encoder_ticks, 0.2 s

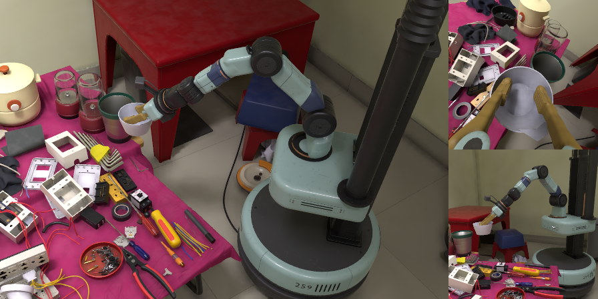R joints -9 36 97 -83 17 -80, 538 9 489, 72 -18 -67, -26 -97 -1, 42. Torso joints 235. Camera 163 1020 1391, 9 -72 -69, -98 -19 8
1947,2457,3146,1101,2243,1135,42,235

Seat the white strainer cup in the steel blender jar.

1998,2537,2991,1318,2254,888,46,235
